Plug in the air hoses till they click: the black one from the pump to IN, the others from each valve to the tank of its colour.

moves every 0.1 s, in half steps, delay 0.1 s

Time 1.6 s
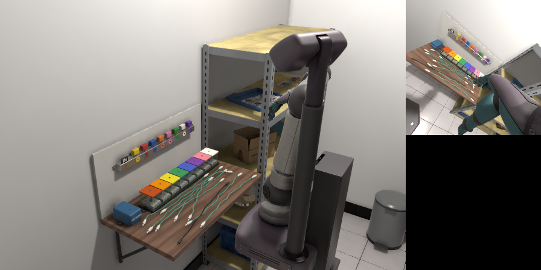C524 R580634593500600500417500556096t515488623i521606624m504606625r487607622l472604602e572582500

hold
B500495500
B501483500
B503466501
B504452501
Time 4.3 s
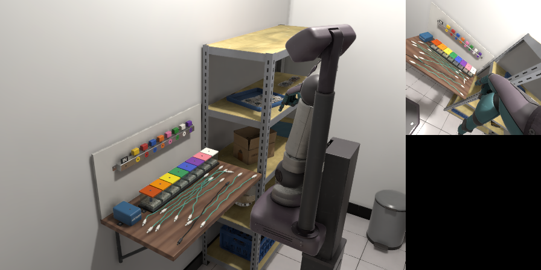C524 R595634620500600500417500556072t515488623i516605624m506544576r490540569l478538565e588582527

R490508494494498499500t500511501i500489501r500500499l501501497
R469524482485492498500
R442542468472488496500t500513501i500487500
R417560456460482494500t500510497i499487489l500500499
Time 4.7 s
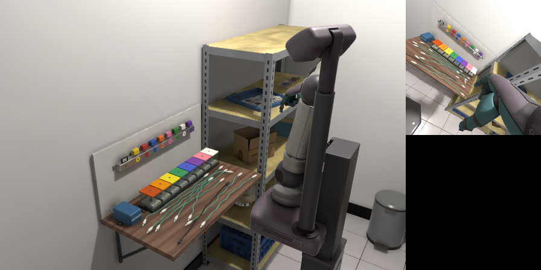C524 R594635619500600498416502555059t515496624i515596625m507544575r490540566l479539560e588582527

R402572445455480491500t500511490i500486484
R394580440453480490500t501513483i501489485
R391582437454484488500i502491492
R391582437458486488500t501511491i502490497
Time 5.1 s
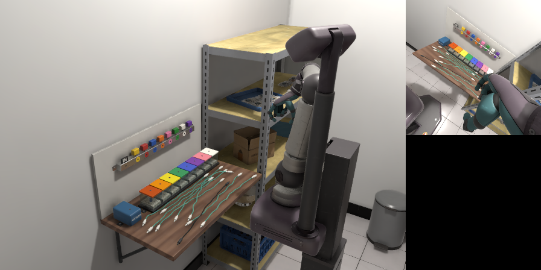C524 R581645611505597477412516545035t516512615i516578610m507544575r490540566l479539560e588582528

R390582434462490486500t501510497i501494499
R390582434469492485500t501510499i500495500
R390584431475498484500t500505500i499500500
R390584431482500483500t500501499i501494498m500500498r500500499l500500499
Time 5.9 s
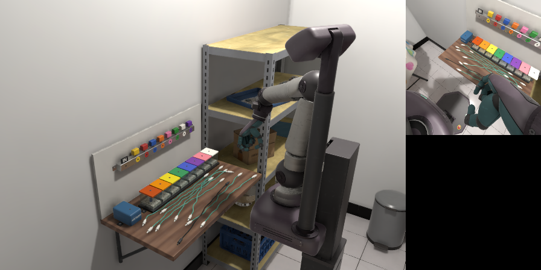C524 R548670590523584450415542532016t517524607i517566607m507544574r490540566l479539559e588581534

R393580429509514484500t500502499i500497499m499500500r500499500l500500499
R393580429512516486500t501507498i501494498m500500498r500500498l500500498
R393580429516516488500t500496502i499506503m500500502r500500501l500500501
R392580426518516492500t500497502
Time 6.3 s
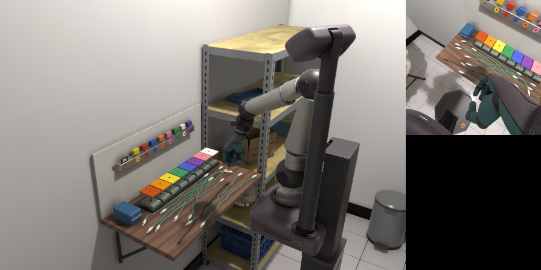C524 R532682579528583451422549539006t517531605i518560605m506544573r490540565l478539558e587580538

R392578426521516496500
R394578427521514500500r500500501
R394578427519512506500
R394578427516510512500
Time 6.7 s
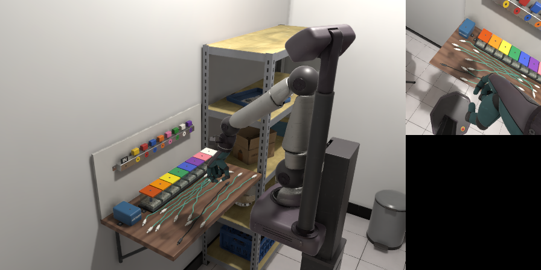C524 R515694569528586458428548549011t517529606i518565608m506544574r490540566l478539559e581580545

R392578426514506517500
R394578427509504521500
R399582427505500528500
R403588432502496533500
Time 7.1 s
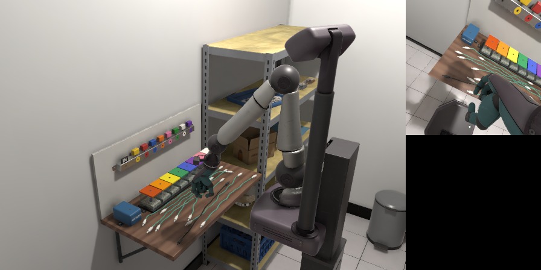C524 R499706558521591464427539556011t517529606i518565608m506544574r490540566l478539559e566581553

R417592440500492537500
R433592451497488542500
R456592468495486545500
R477594485493484549500
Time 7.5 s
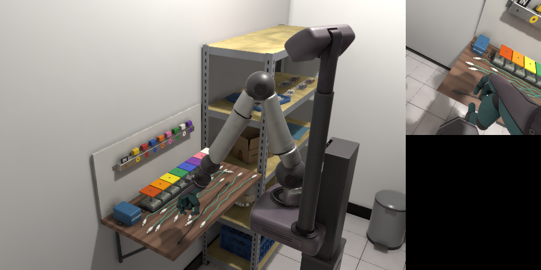C524 R485720548507593464419526553011t517529606i518565608m506544574r490540566l478539559e546587551

R492590498491482548500
R502584505491482545500e371604538
R506564506492486535500e399592537
hold
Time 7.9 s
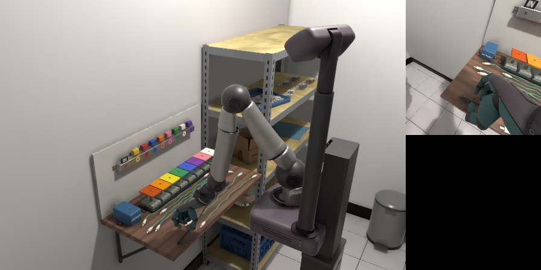C524 R480734545488591460411508545011t517529606i518565608m506544574r490540566l478539559e525600553

R505518503498496512500
hold
R503502502
hold
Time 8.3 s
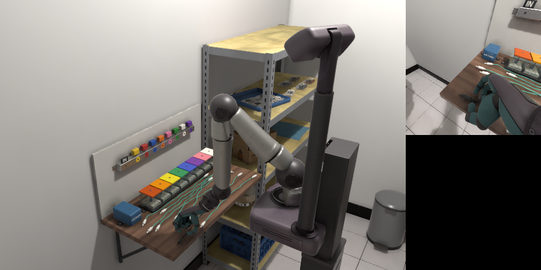C524 R481739546481589457409500541011t517529606i518565608m506544574r490540566l478539559e517607556

hold
R487516490
R473534483
R471548479499498502500
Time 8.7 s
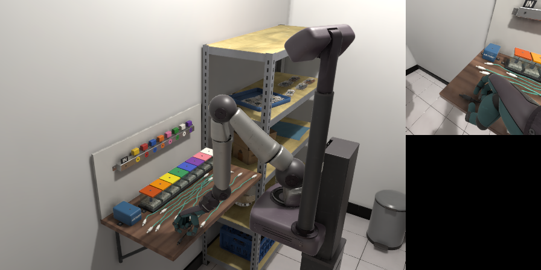C524 R480740545481588457409500541011t517529606i518565608m506544574r490540566l478539559e517608556

R478548486
R491536492
R498520499500500500500
hold
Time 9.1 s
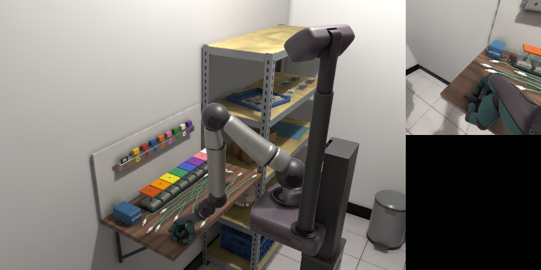C524 R476747543481588457408500540011t518529606i518565608m506544574r490540566l478539559e511615555

hold
hold
Rt499505501i500496501
hold
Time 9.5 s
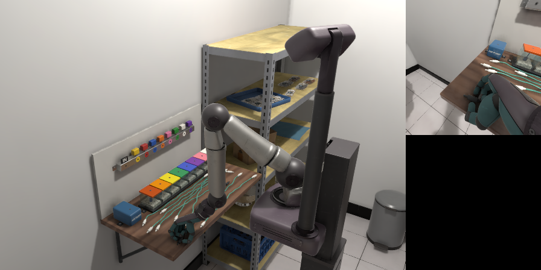C524 R476747543481588457408500540011t518529606i518565607m506544574r490540566l478539559e510616555

Ri500495500
Ri500495500
Rt499502500i500495500
Rt499498500i500496500
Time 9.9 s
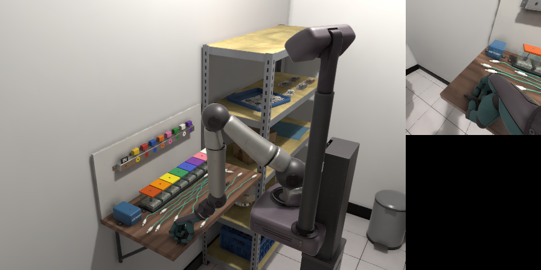C524 R476747543481588457408500540004t518533606i518560607m506544574r490540566l478539559e510616555

Rt499497500i500496500
Rt499502499i500498499
R505504498t500509497i501493497m500500497r500500498l501500498
Rt501516493i503488493r500500497
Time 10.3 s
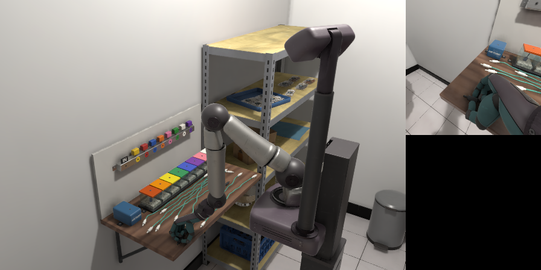C524 R476747543481588457408500540003t519532605i519556607m506544574r490540566l478539559e510616555

Rt501516492i503486492m500500497l501501497
Rt501516492m500500497r500500497
Rm500500497r500500497l501500498
Rm500500497r500500497l500500498
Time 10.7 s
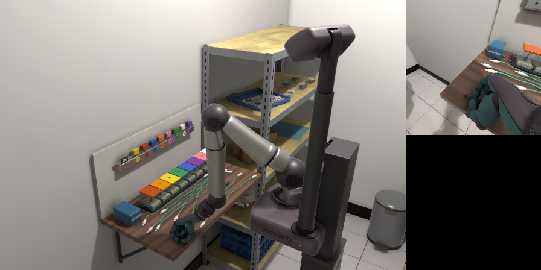C524 R476747543481588457408500540000t519535605i519556607m507544570r490540562l479540556e510616555

Rm500500497r500500497l500500498
hold
Rm500500497r500501497l500501498
R504494500
R505478498m500500497l500501498
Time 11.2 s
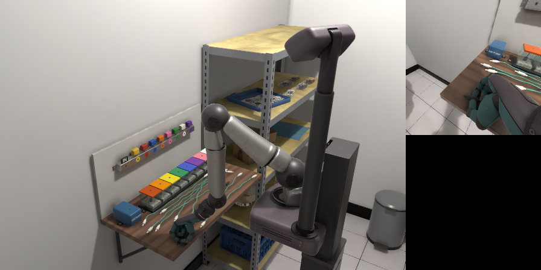C524 R476747543481588457408500540000t519535605i519556607m507544566r490540558l479540553e510616555

R506456501497506494500m500501498r500501498l500501498
R504430509494516485500t501513493i503487492m500501498
R500410521493526475500t500509496i502491495
R496394532492534470500t500506497i501493496r499501499
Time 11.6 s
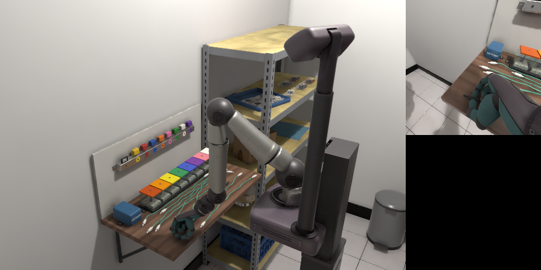C524 R476741543483588457410504544000t518535606i519556607m507545563r490541556l478542551e515610554

R495382538493538468500r499502499
R495374538493540468500t501507497
R496370537493542468500r500501500
R498366533493542468500t501509495i502491495
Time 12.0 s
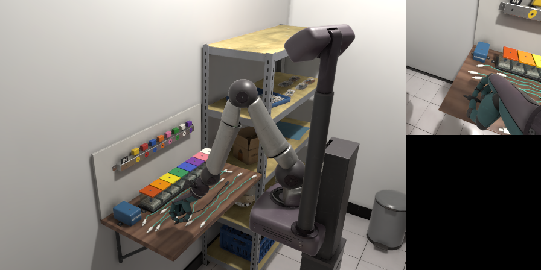C524 R475724548488589456422520560001t518535606i519556607m507545563r490543555l478542551e534594554

R501364531494544469500t501511494i502490494
R503360527494544469500t501512493i502488493
R504358525495546472500t502514493i503487492
R504354525494548474500t502515492i503485490
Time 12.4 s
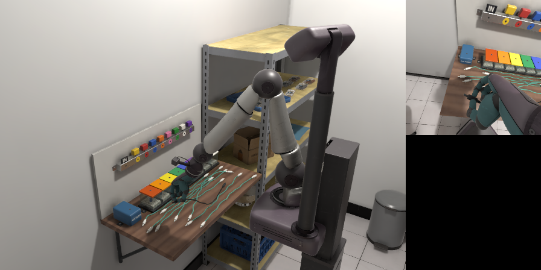C524 R475704553492589455442532575000t518535605i521556607m507545563r490543556l478542551e554584551

R504352525494548478500
R506350526493550480500
R506348526493550484500
R506348526492550486500
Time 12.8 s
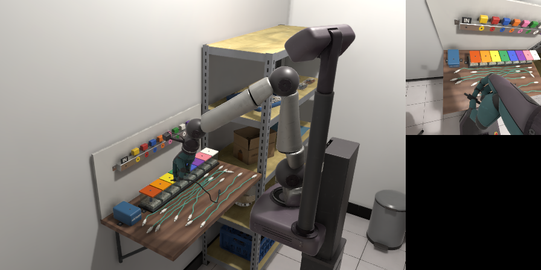C524 R475681557490589454467540585000t518536605i519556607m507545563r490543556l478542551e567581547

R506348526491550491500
R506348526490550494500
R508350527489550496500
R508350527487550499500
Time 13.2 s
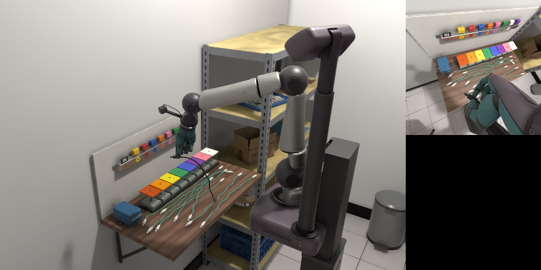C524 R475658561482587454492545589000t518536605i519556607m507545563r490543556l478542551e574580546

R508350527485548503500
R509350525484548505500
R509350525482548508500
R509352525479548509500
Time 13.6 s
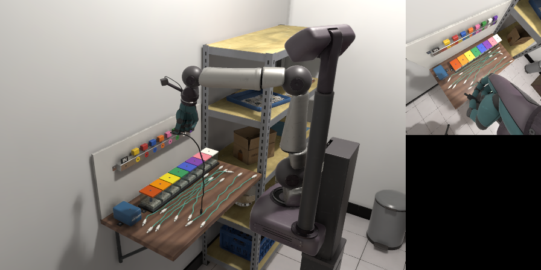C524 R475636564469583454514552584000t518536605i519556607m507545563r490543556l478542551e576580546

R501364535478548511500
R490384547475546511500
R472434558475542511500
R459502562477538512500
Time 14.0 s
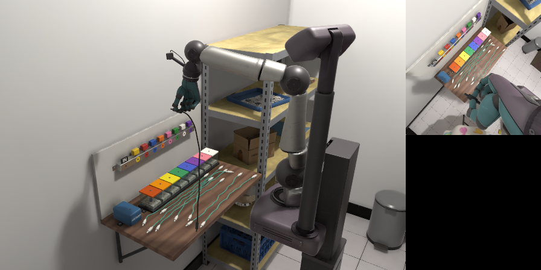C524 R474615570453576454531562572000t518536605i519556607m507545563r490543556l478542551e575580547

R449566558481530510500
R447606553
R448624549t501511495i502489493
R449632547t501511494
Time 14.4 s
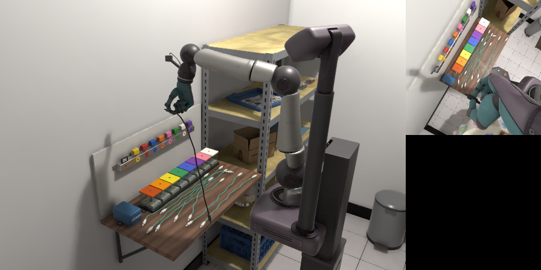C524 R466623578443569455538570560000t518536605i519556607m507545563r490543556l478542551e568581549

R448634544t502513493i502486491
R445634540t503515491i498486490
R442634538
R437632535
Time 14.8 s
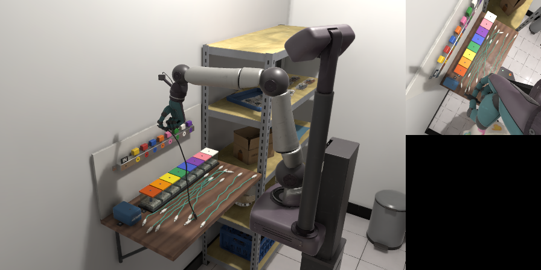C524 R457643585443569455538571560000t518536606i519556607m507545563r490543556l478542551e559582552

R432630531
R428628526
R426626522e410548539
R422626520
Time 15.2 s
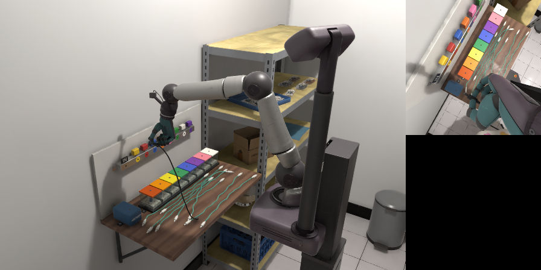C524 R446663589443569455538571560000t518536606i519556607m507545563r490543556l478542551e546587556

R420624519
R419622519
R422610516
R434592516
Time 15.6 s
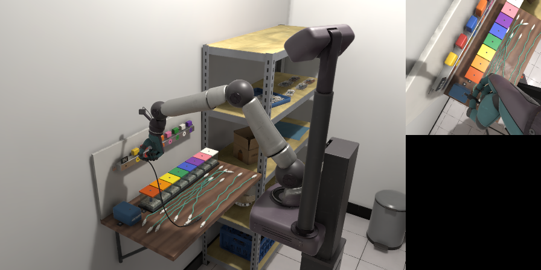C524 R433682592443569455538571560000t518536606i519556607m507545563r490543556l478542551e532596562

R445566517
R457544519
R467524518t501511495i502489493
R481512514t501506497i501493495m500500499
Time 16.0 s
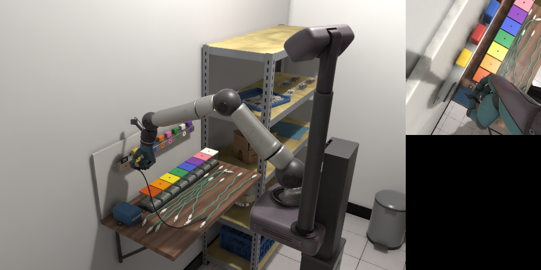C524 R424693595443569455538571560000t518536606i519556607m507545563r490543556l478542551e522606565

Rt501505498
hold
Ri501493496m500500501
hold
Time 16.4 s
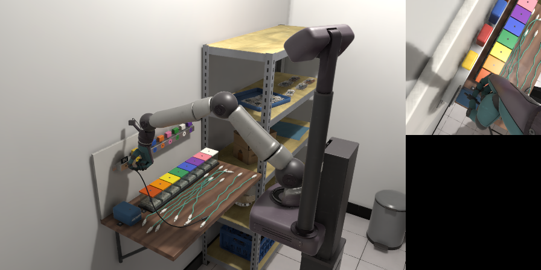C524 R422694596443569455538571560001t519535606i519556607m507545562r490543556l478542551e519608566

hold
hold
hold
R504496500
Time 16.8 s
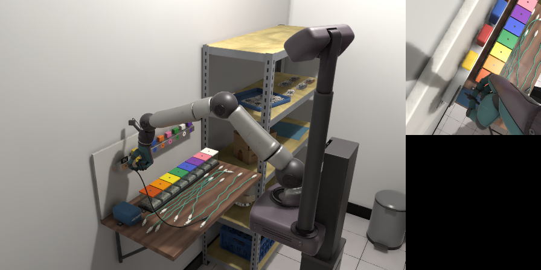C524 R422694596443569455538571560001t519535606i519556607m507545563r490543556l478542551e519608566

hold
hold
hold
R504498500
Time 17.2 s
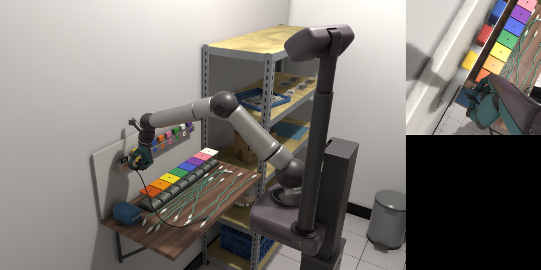C524 R422694596443569455538571560001t519535606i519556607m507545563r490543556l478542551e519608566

hold
hold
hold
hold
R501498503500494500500
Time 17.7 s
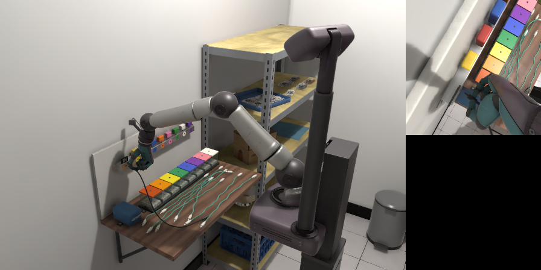C524 R422694596443569455538571560001t519535606i519556607m507545563r490543556l478542551e519608566

R498498503502488501500
R496500507502482501500
R493500508501480503500
R493498508501484503500
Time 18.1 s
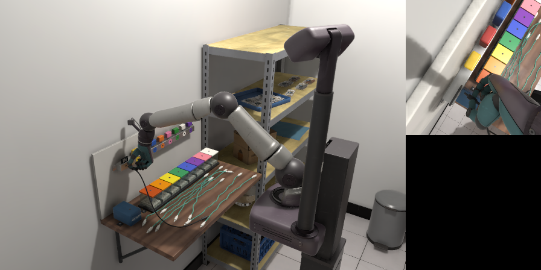C524 R422694597445569453534570562001t519535606i519556607m507545563r490543556l478542551e519609567

R494498506
R494496506
R494498506
R494498506
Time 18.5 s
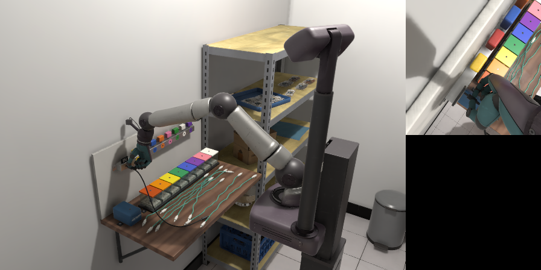C524 R420694597447569450530570564001t519535606i519556607m507545563r490543556l478542551e518610569

R493498508
R493498508
R492498509t500507496
R493498508t501509495i502491494
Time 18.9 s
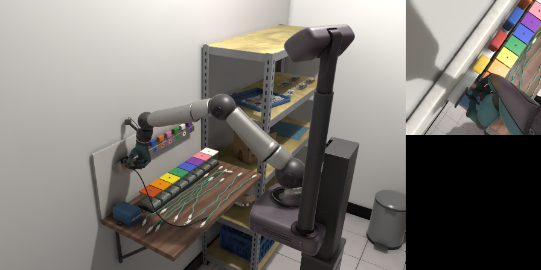C524 R419694598448569450530570564001t519535606i519556607m507545563r490543556l478542551e517612570

Rt501511494i502490493
Rt502512494i503488492
Rt502514493i503487491
Rt502516492i503485490
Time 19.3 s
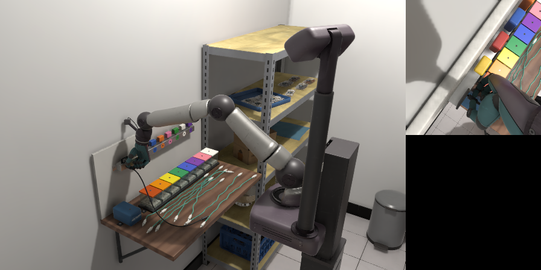C524 R419694598447569450530570564001t518535606i519556607m507545563r490543556l478542551e517613570

hold
R501496503502502501500t503517490i504483488
R498494503503510506500t503519488i504482486
R497492505504520509500t503521487i504480485
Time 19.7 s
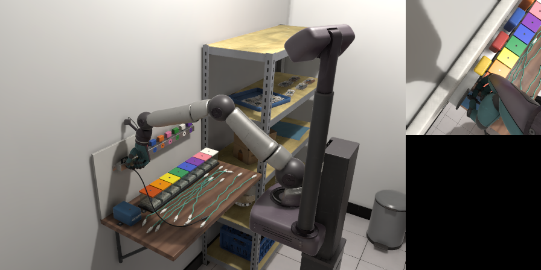C524 R419694599447569450531570564000t518535606i519556608m507545563r490543556l478542551e517613570

R493492508504520509500i505480486
R490492510
R487490511t504520488i505480485
R483490514
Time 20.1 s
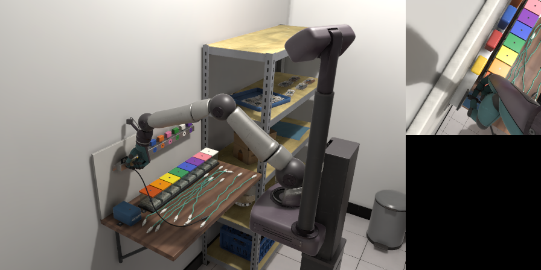C524 R418694599441568456534570562000t516537606i518556608m507545563r490543556l478542551e517611568

hold
hold
R493490508501500503500
hold
hold
